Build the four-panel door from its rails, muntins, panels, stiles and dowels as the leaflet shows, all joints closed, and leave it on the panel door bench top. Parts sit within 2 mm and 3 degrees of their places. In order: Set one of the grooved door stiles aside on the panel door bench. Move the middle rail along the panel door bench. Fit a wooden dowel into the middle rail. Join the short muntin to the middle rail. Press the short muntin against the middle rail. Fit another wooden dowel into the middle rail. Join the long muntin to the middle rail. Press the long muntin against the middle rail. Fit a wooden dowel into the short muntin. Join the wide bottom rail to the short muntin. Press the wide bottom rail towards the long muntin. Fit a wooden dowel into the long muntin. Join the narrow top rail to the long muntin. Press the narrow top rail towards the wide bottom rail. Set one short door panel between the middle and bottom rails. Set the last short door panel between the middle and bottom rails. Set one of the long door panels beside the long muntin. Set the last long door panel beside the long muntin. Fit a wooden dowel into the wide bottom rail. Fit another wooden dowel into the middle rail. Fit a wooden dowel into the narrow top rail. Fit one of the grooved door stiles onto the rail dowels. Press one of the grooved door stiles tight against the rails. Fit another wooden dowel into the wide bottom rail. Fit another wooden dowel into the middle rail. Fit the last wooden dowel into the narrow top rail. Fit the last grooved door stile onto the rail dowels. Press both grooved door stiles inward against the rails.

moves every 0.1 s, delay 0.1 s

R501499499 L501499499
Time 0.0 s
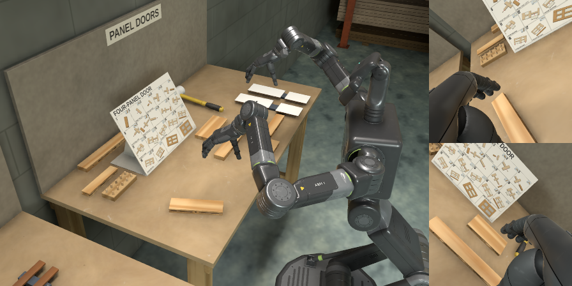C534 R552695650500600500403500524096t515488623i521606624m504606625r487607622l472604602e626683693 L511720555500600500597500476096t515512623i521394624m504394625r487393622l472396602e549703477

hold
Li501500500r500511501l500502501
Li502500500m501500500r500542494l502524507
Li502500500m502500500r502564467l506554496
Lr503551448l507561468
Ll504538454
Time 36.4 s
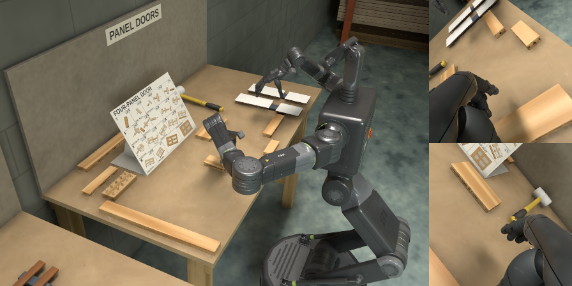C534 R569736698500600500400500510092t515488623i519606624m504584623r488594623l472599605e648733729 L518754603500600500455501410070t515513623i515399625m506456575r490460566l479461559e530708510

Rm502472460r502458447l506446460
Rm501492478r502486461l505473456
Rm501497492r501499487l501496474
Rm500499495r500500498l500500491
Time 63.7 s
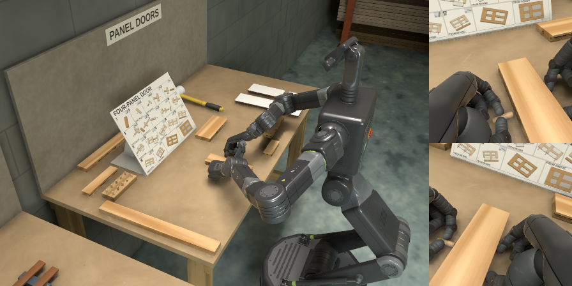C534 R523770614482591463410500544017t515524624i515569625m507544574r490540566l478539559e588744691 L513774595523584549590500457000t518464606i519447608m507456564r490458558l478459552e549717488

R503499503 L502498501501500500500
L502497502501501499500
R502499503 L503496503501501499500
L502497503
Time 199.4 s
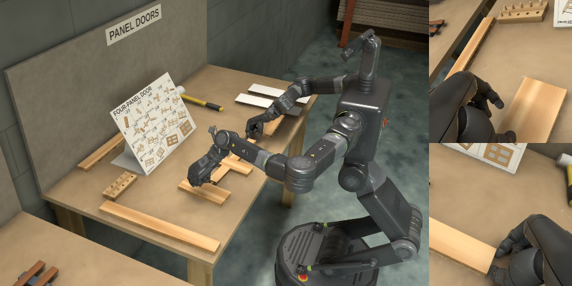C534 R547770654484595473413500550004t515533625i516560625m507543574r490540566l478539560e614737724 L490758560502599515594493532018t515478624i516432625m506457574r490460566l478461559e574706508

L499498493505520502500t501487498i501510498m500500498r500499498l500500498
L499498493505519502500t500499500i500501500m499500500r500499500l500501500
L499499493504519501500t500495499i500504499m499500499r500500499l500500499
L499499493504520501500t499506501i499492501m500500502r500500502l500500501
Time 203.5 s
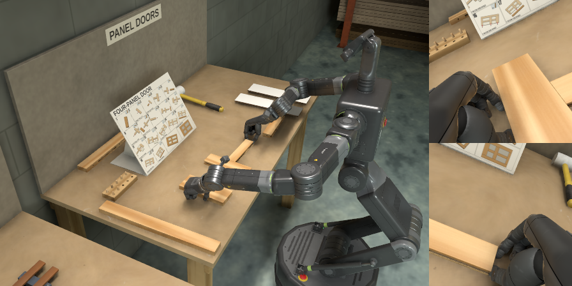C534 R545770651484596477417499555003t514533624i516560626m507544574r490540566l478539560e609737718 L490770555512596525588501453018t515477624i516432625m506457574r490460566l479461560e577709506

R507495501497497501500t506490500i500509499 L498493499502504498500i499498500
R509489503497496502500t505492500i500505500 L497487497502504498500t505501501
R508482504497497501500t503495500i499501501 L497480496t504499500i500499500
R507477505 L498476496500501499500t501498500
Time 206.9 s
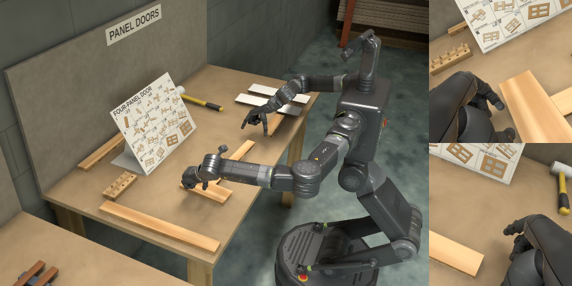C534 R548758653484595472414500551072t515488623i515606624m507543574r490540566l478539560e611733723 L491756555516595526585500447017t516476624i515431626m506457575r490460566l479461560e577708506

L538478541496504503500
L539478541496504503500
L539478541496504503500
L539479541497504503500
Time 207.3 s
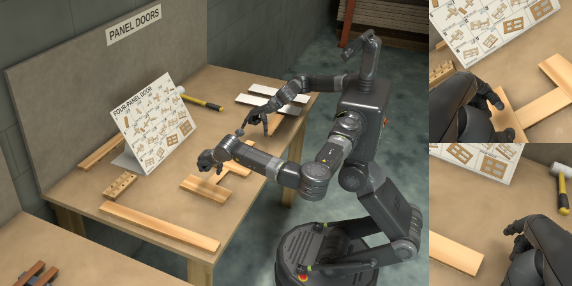C534 R549758653484595472414500551072t515488623i515606624m507543574r490540566l478539560e612733723 L504748571513597519582500442017t515476624i515431626m506457575r490460566l479461560e581707503

L539479541497504503500
L536480539497504503500
L530483533497504502500
L524487525498503501500e490494506
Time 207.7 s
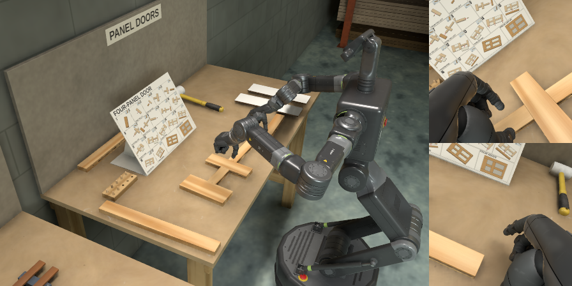C534 R549758653484595472414500551072t515488623i515606624m507543574r490540566l478539560e611733723 L521740589509599513578501438017t516476624i515431626m506457575r490460566l479461560e579706504

L514493514e494495503
Le498497501
L501500500500500500500
hold
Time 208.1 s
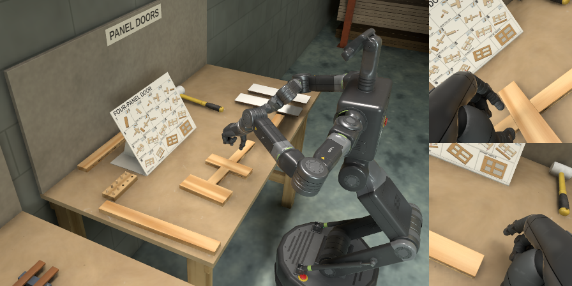C534 R549758653484595472414500551072t515488623i515606624m507543574r490540566l478539560e612732723 L525737594509599512577501436017t515476624i515431626m506457575r490460566l479461560e578705505

hold
hold
R501499501
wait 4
B501503502
B502510506
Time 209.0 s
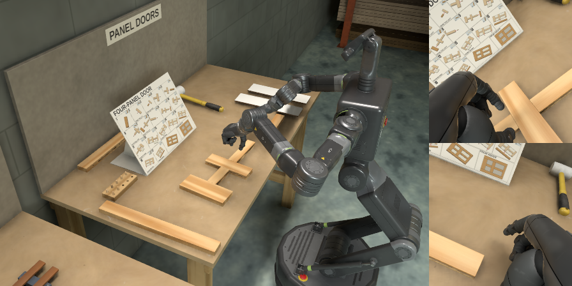C534 R549758653484595472414500551072t515488623i515606624m507543574r490540566l478539560e612732723 L525738593509599512577501436017t515476624i515431626m506457575r490460566l479461560e578705505

B503517511
B504525515
B506531519
B507538523
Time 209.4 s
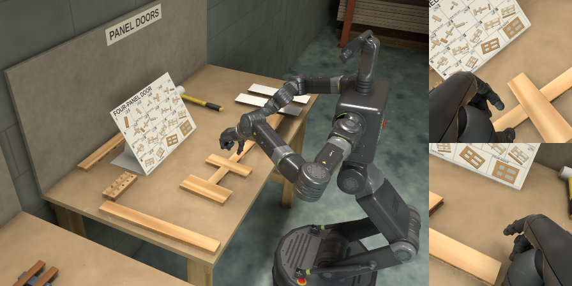C534 R543758644485595472412500548072t515488623i515606624m507543574r490540566l478539560e605732717 L522737583508599512579501439017t515476624i515431626m506457575r490460566l479461560e578705498

L500499500 B507543527
B508549530
B509553533
B509557536
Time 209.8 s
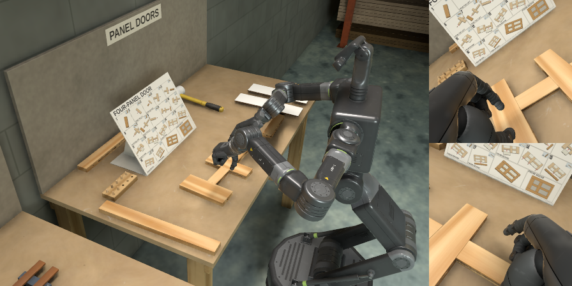C534 R529758615487595471408500540072t515488623i515606624m507543574r490540566l478539560e583732692 L513737553507599513584501446017t515476624i515431626m506457575r490460566l479461560e577705472

B509561538
B510563539
B510565540
B510565541
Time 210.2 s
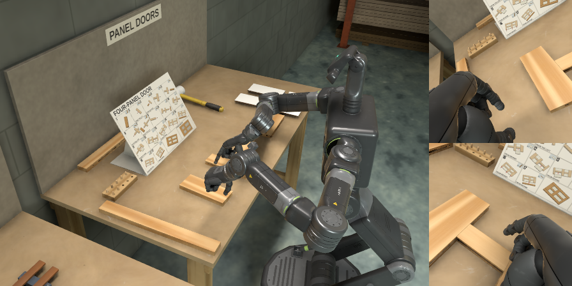C534 R518758584490595470405500531072t515488623i515606624m507543574r490540566l478539560e566732670 L508738521506599514589501455017t515476624i515431626m506457575r490460566l479461560e579705450

B510566541
B510564539
B510563538
B510559537
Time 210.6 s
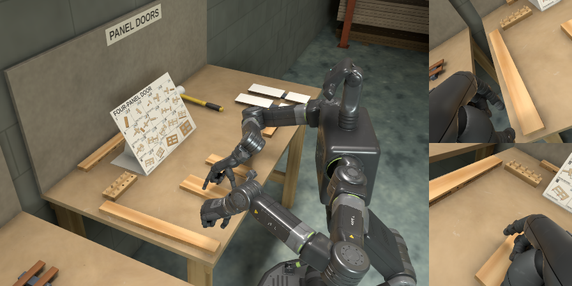C534 R508758546494595469402500520072t515488623i515606624m507543574r490540566l478539560e546732637 L505738481504599514594501465017t515476624i515431626m506457575r490460566l479461560e584705419

B510557536
B509552532
B508548530
B507542526
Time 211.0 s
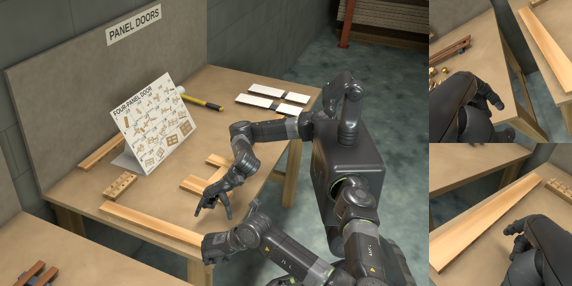C534 R503758512497595468400500510072t515488623i515606624m507543574r490540566l478539560e532732606 L507738448503599515597501475017t515476624i515431626m506457575r490460566l479461560e591705394

B506536522
B505529518
B504522514
B503515510
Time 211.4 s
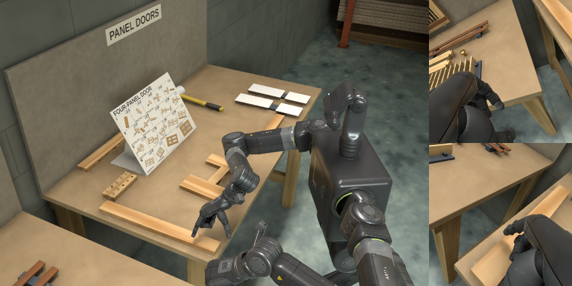C534 R502758490499595468400500503072t515488623i515606624m507543574r490540566l478539560e523732582 L510738426502599515598501481017t515476624i515431626m506457575r490460566l479461560e599705375

B501508505
hold
hold
hold
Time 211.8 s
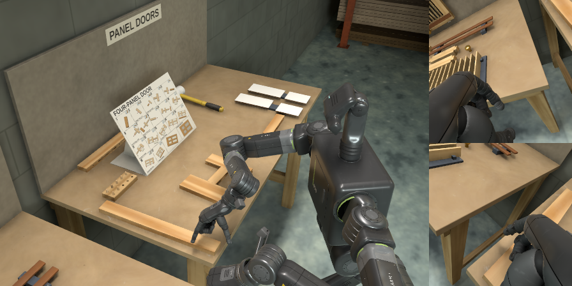C534 R502758487499595468400500502072t515488623i515606624m507543574r490540566l478539560e522732580 L511737424502599515598501482017t515476624i515431626m506457575r490460566l479461560e600705373

hold
hold
hold
hold
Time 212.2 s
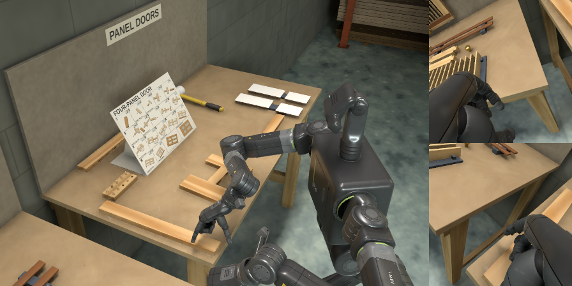C534 R502758487499595468400500502072t515488623i515606624m507543574r490540566l478539560e522732579 L511737424502599515598501482017t515476624i515431626m506457575r490460566l479461560e600705373

hold
hold
hold
hold
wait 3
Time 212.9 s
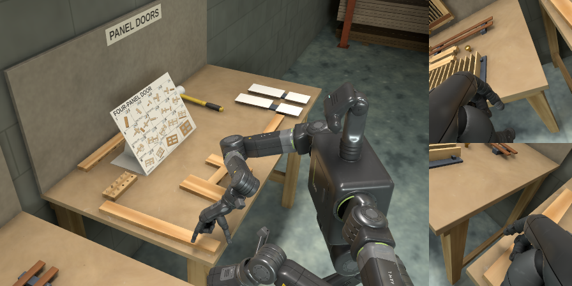C534 R502758487499595468400500502072t515488623i515606624m507543574r490540566l478539560e522732579 L511737424502599515598501482017t515476624i515431626m506457575r490460566l479461560e600705373

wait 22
R494496509503499500500t500509502i500491502
R485493518506499501500t500514502i500485502
R476489528510498502500t500515499i500483497
R471488534513497502500t500512494i500488492
R468488538514497502500t500510489i500489485
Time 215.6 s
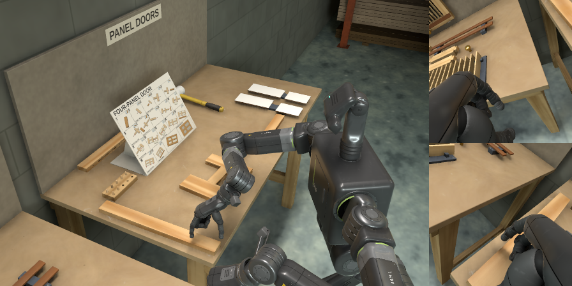C534 R496756493498597475400499501051t515501625i515591625m507543574r490540566l478539560e522729583 L511737424502599515598501482017t515476624i515431626m506457575r490460566l479461560e600705373

R466489539514497502500t501511484i501490486
R465491539515496502500t501510488i501490491e501478516
R466494540515496502500t501512492i501490496e502480516
R466496540515497502500t501510497i501490499
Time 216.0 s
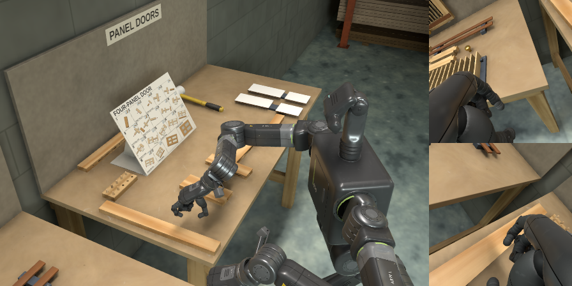C534 R480752511496600498400496494028t516516608i516575608m507543574r490540566l478539560e522718592 L510737424502599515598501482017t515476624i515431626m506457575r490460566l479461560e600704373

R466498540515497502500t501511499i501495500
R466498540515497503500t501507500i501495500
R466500540515496503500t500498500i501497499m500500499
R466500540515496503500t499493500i500498500m499500500
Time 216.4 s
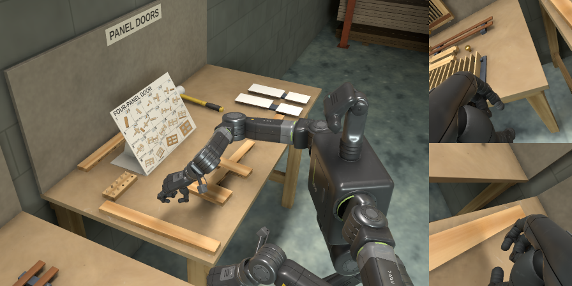C534 R465751528493598519401495488012t517528606i518566608m507543574r490540566l478539560e523714595 L510737424502599515598501482017t515476624i515431626m506457575r490460566l479461560e600705373

R466500541515497503500t500499500e501490505
R466499540515497503500t500503500m500500501
R466499540515496502500
R466500541515496502500t500501499i500498499
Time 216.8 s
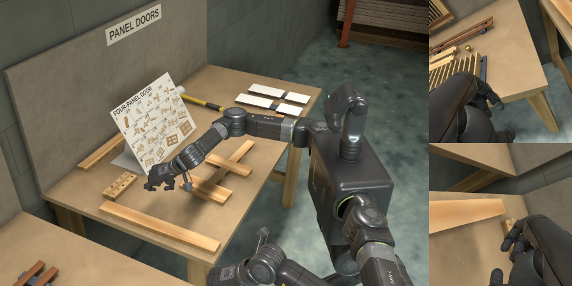C534 R450751545488591539402495482013t517526607i518566608m506543574r490540566l478539560e523711597 L510737424502599515598501482017t515476624i515431626m506457575r490460566l479461560e600705373

R467500540515497503500t500506498i501492497m500500498r500500498l501500498
R467502540515497503500t500502500i500500501m500501500r500500501l501500500
R466503540515496503500t500503500i500499500m500500499r499500500e498498495
R467505540514496503500t500499501i499504501m500500501r500500501l500500501e497499494
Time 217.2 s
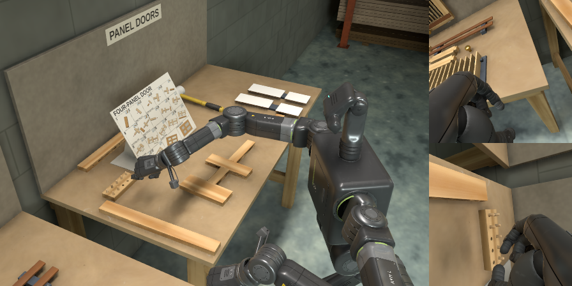C534 R435751562483580557403496477008t517530606i518562607m506544573r490540565l479539559e523710596 L510737424502599515598501482017t515476624i515431626m506457575r490460566l479461560e600705373

R466505540515496503500
R467507540515496503500
R468508538514496503500
R474512531511497502500
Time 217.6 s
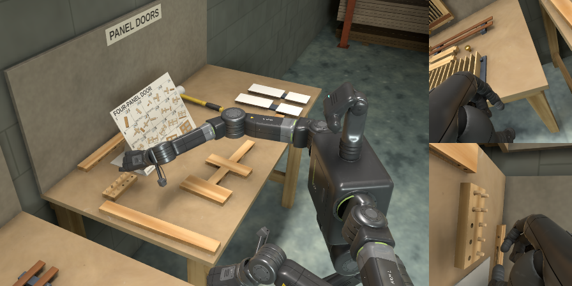C534 R423753576478568570404498472010t517529606i518565607m506543574r490540566l479539560e522711592 L510738424502599515598501482017t515476624i515431626m506457575r490460566l479461560e600705373

R481515523508497502500
R489515513505498502500
R496514506
R500508501
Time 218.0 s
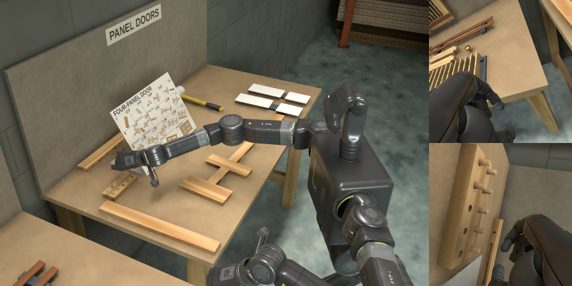C534 R413758586474558577405500468010t517529606i518565607m506543574r490540566l479539560e520715586 L510737424502599515598501482017t515476624i515431626m506457575r490460566l479461560e600705373

R501503501500500500500
hold
hold
hold
